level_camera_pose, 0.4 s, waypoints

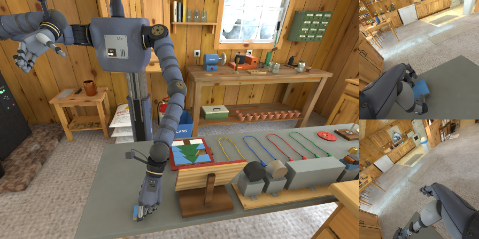R -442 118 572, 60 52 -61, -77 17 -61, 96, tips 15 -12 123, 21 106 124, 4 106 125, -13 107 122, -28 104 102. L -138 600 361, -36 93 -4, -12 0 99, 31, tips 16 -15 107, 16 -78 108, 6 -44 74, -10 -41 66, -21 -39 60. Base. Camera 1428, 1 51 86, 100 -2 0
R390529393560552439423517439096t500500500i500500500m500500500r500500500l500500500 L466650340464593496488500599031t500500500i500500500m500500500r500500500l500500500 B500500500

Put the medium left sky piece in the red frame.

R389529393560552439423517439096 L466652340464593496488500599033t500501502i500498502
